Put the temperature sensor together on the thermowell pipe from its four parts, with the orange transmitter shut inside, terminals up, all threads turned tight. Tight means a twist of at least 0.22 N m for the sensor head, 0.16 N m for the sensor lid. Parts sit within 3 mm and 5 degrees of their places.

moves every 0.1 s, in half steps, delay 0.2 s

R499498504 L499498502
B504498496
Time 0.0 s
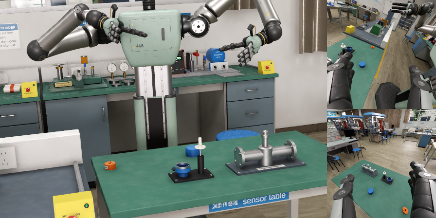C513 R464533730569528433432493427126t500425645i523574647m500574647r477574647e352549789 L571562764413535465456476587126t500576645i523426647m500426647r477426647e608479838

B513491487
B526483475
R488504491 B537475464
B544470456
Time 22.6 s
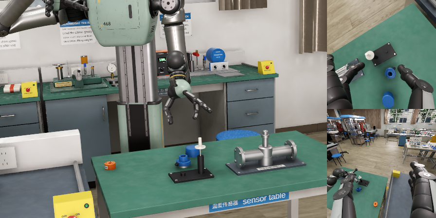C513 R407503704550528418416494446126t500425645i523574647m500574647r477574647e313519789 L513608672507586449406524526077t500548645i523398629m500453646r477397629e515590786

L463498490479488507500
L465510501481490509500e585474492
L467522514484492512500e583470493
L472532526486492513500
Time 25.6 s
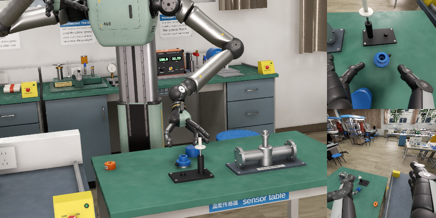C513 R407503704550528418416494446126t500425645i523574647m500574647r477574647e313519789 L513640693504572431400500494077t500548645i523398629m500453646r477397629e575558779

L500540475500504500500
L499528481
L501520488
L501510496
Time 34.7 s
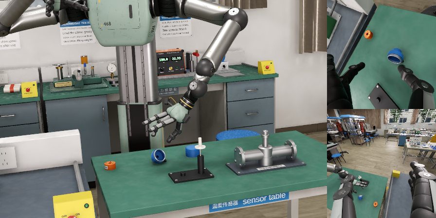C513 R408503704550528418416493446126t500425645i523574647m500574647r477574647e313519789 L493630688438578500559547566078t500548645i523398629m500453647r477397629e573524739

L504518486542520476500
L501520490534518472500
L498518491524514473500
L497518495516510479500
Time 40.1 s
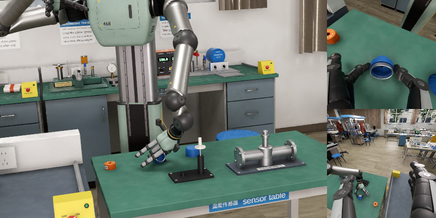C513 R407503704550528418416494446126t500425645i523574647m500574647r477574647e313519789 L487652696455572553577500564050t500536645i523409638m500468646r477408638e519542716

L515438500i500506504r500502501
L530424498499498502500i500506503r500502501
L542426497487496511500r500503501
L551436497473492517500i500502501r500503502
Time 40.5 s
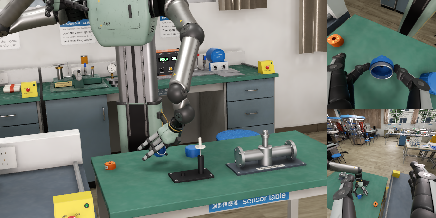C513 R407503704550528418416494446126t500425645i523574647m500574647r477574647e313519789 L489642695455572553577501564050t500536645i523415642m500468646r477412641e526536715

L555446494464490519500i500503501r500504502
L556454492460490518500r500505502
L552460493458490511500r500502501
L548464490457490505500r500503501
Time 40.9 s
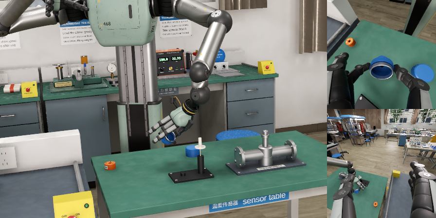C513 R408503704550528418416493446126t500425645i523574647m500574647r477574647e313519790 L500630692444576534572523566050t500536645i523420644m500468646r477416643e555525723

L546468490458492501500i500501500r500504502
L550472491458494495500r500503501
L552472491458494489500r500503501
L552472491459494483500
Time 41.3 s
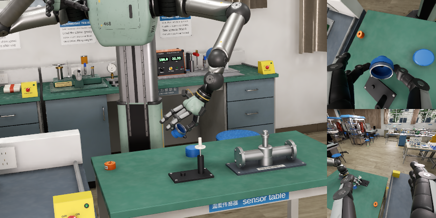C513 R407503704550528418416493446126t500425645i523574647m500574647r477574647e313519790 L511622689442581504567545559050t500536645i523423645m500468646r477421644e576519741

L552474491463494477500
L553476489466496472500
L556476486471498467500
L560478485477498463500
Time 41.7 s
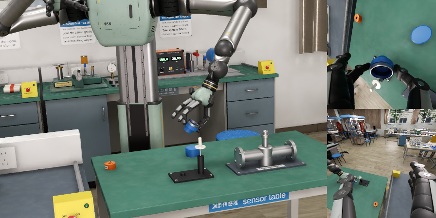C513 R408503704550528418416493446126t500425645i523574647m500574647r477574647e313519789 L523617686455586477572551547050t500536645i523423645m500468646r477423645e586513756

L565478482484498458500
L570478479491500456500
L579478476501502457500
L593478471510502457500
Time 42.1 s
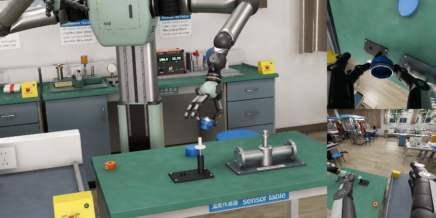C513 R408503704550528418416493446126t500425645i523574647m500574647r477574647e313519789 L537613682480591464584535541050t500536645i523423645m500468646r477423645e589510762

L598480468516504465500e481494455
L600486469517504474500
L600492469512502485500
L596504474
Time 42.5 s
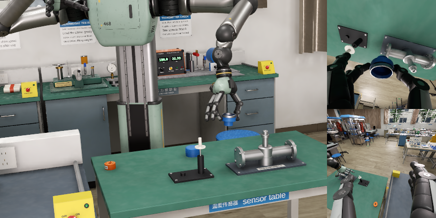C513 R408503704550528418416493446126t500425645i523574647m500574647r477574647e313519789 L558609676506595471591507540050t500536645i523423645m500468646r477423645e587509756

L575514483
L550520491
L519514497499500498500
hold
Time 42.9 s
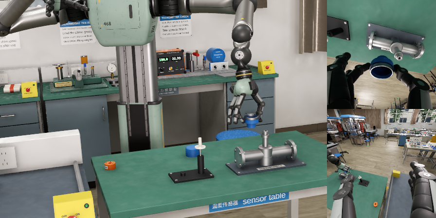C513 R408503704550528418416493446126t500425645i523574647m500574647r477574647e313519789 L577611670510596475592501540050t500536645i523423645m500468646r477423645e585509753

hold
L499496504
hold
hold
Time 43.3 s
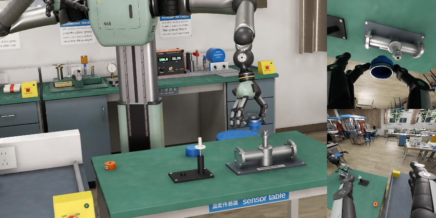C513 R407503704550528418416494446126t500425645i523574647m500574647r477574647e313519789 L578613670510596475592500540050t500536645i523423645m500468646r477423645e585510753

hold
hold
L498496501
hold
hold
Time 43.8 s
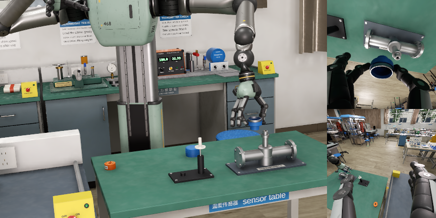C513 R408503704550528418416493446126t500425645i523574647m500574647r477574647e313519789 L578613670511596475592500540050t500536645i523423645m500468646r477423645e585510753

hold
L497496503
L495496503
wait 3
L517498513
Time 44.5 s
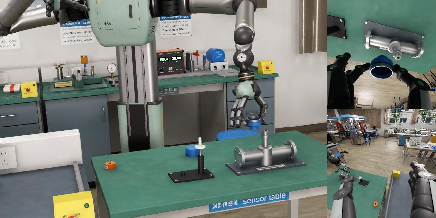C513 R408503704550528418416493446126t500425645i523574647m500574647r477574647e313519789 L578613670511596475592500540050t500536645i523423645m500468646r477423645e585510753

L535500522498500499500
L547504527
L545506525496500501500
L532512519
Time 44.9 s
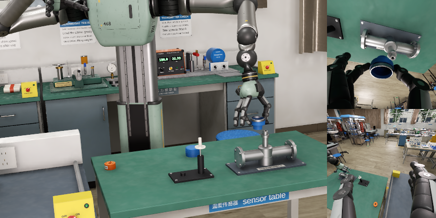C513 R408503704550528418416494446126t500425645i523574647m500574647r477574647e313519789 L583613673511596474592500540050t500536645i523423645m500468646r477423645e586510755

L514516510496500499500
L501516502
L498514501
L497506503
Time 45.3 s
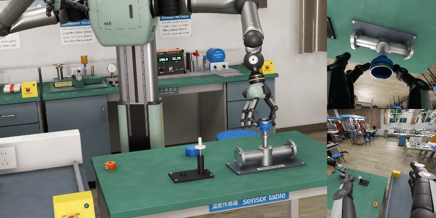C513 R408503704550528418416493446126t500425645i523574647m500574647r477574647e313519789 L589617675511595472592501540050t500536645i523423645m500468646r477423645e588510759

hold
hold
hold
L497502505502516501500
L498502506502532501500
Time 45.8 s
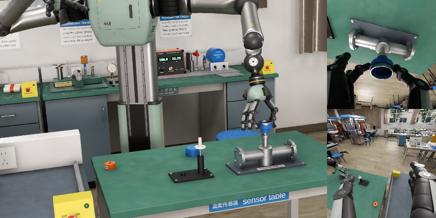C513 R408503704550528418416493446126t500425645i523574647m500574647r477574647e313519789 L589618675511595471592501540050t500536645i523423645m500469646r477423645e588510759

L498500506500538500500
L498500506500538500500
L498502506500538500500
L498500506500540500500
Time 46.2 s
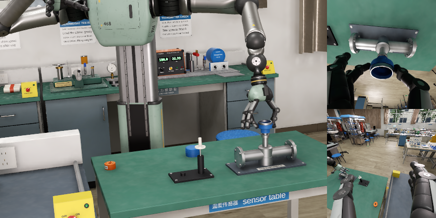C513 R408503704550528418416493446126t500425645i523574647m500574647r477574647e313519789 L589618675506595470597501523050t500536645i523423645m500469646r477423645e588510760

L500500506502538501500
L500500506502538501500
L498500506500538500500
L499500504500538500500
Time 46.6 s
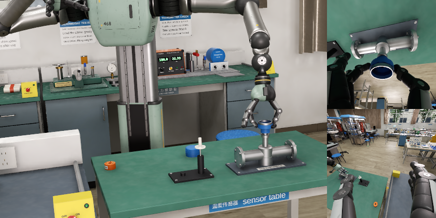C513 R408503704550528418416493446126t500425645i523574647m500574647r477574647e313519789 L590618675497595470600501495050t500536645i523423645m500469646r477423645e589510761

L501500504500538500500
L501500504500540500500
L501500504500538500500
L501500504500538500500
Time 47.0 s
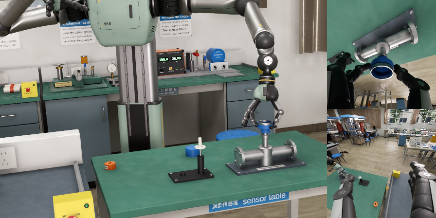C513 R408503704550528418416493446126t500425645i523574647m500574647r477574647e313519789 L590618675489595472595501468050t500536645i523423645m500469646r477423645e588510760

L501500504502538501500e487502470
L501498502502538501500m500532490
L501498502500538500500
L501498502500536500500
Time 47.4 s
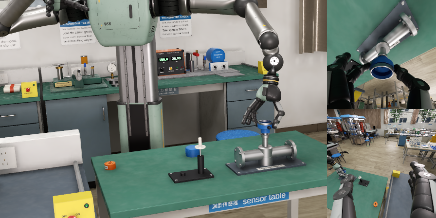C513 R408503704550528418416493446126t500425645i523574647m500574647r477574647e313519789 L590618675480595477580502440050t500536645i523423645m500469646r477423645e586511755

L501498502500522500500
hold
hold
L499500504499504498500t500483496m500526493
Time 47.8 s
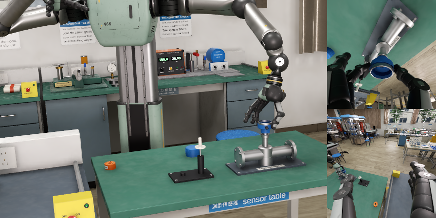C513 R408503704550528418416494446126t500425645i523574647m500574647r477574647e313519789 L591618675476595481566502425050t500536645i523423645m500468646r477423645e584512751

L499500504499508498500t500494499m500509499
Lt500501500m500500501
L499496504502496499500m500499500
L494484498511468489500
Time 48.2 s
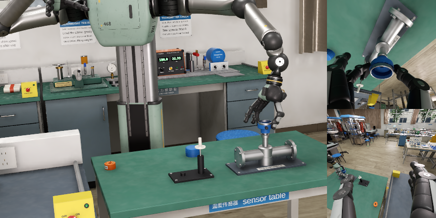C513 R408503704550528418416493446126t500425645i523574647m500574647r477574647e313519789 L591618675476595481564501423051t500536645i523423645m500468647r477423645e584512751

L489470493525442478500t500501500m500499500
L488468491532432475500t500503500i500498499m500497500r500498499
L490478491533432478500t500506500i500490495m500493499r500490495
L495490497522428487500t500506500i500486493r500483491
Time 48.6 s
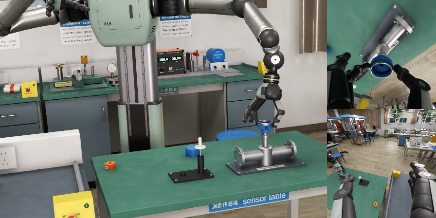C513 R408503704550528418416493446126t500425645i523574647m500574647r477574647e313519789 L591616675487598487579502439055t500537645i523423645m500465647r477423645e583510749

L496494499508420494500i500483490m500495500r500484490e482502474
L501496504502406499500i500485490r500486490
L499496504500394500500t500501500i500489492r500490492
L499498504500388500500i500493495
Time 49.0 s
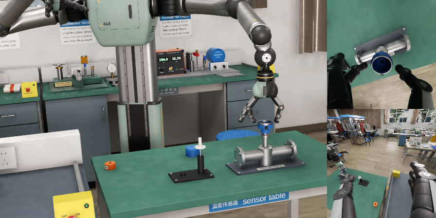C513 R407503704550529418416494446126t500425645i523574647m500574647r477574647e313519789 L590614674500600500600500498067t500543645i523407637m500459646r477407636e576511740

L498498501501388498500i500497497r500496497
L496498501501384498500i500499499
L496498501500384500500i500498498
L499498502500386500500i500497498e495506497
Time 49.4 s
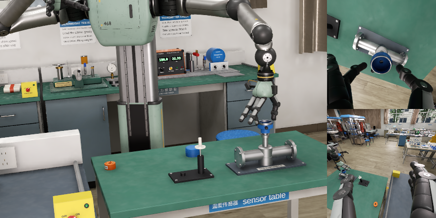C513 R408503704550528418416493446126t500425645i523574647m500574647r477574647e313519790 L590613674500600500568500573068t500544645i523400631m500458647r477398629e576514740

L499498504500386500500i500496497
L499496504500386500500i500498498
L499498504501384498500
L497504503501384498500i500499499
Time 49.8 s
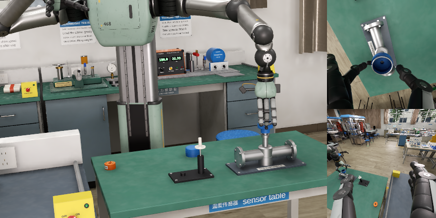C513 R408503704550529418416493446126t500425645i523574647m500574647r477574647e313519789 L590614674500600500500500600068t500544645i523398630m500458647r477398629e576515740

L498508501500386500500
L499516504500386500500
L499520504501392498500e490514491
L497512503501432498500
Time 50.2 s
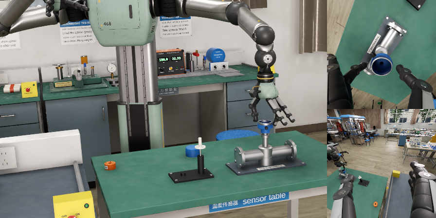C513 R408503704550528418416493446126t500425645i523574647m500574647r477574647e313519789 L590615674499600500425499566068t500544645i523399631m500458647r477398629e576518740

hold
L499498504498498499500
hold
hold
